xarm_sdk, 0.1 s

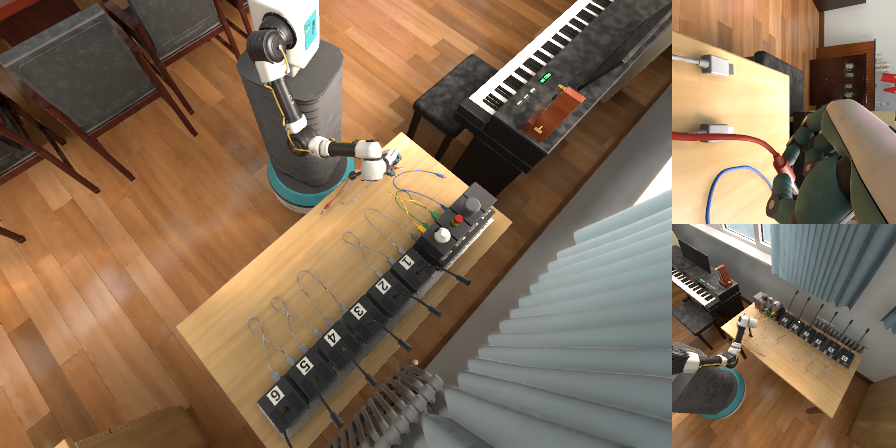R 536 -185 76, 55 25 -80, -42 91 0, 2, tips 17 34 106, 18 58 108, 6 45 63, -10 43 56, -22 42 51. Base. Camera 624 -871 1199, -16 31 -94, 89 45 0
arm.set_servo_cartesian([535.6, -185.4, 76.2, -179.8, 37.1, -155.3])
arm.set_gripper_position(17)
arm.move_thumb(17.4, 34.4, 106.0)
arm.move_index(18.3, 57.9, 107.7)
arm.move_middle(6.1, 44.7, 62.8)
arm.move_ring(-10.1, 43.3, 55.7)
arm.move_little(-21.9, 42.0, 51.1)
base.move(0.0, 0.0, 0.0)

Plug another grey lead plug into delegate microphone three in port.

arm.set_servo_cartesian([552.7, -133.5, 57.2, -179.9, 37.1, -140.6])
arm.set_gripper_position(0)
arm.move_thumb(18.6, 45.4, 100.6)
arm.move_index(20.1, 47.0, 101.4)
arm.move_middle(6.1, 44.4, 63.4)
arm.move_ring(-10.3, 43.6, 55.5)
arm.move_little(-21.3, 41.1, 51.7)
base.move(-0.1, 0.1, 0.0)
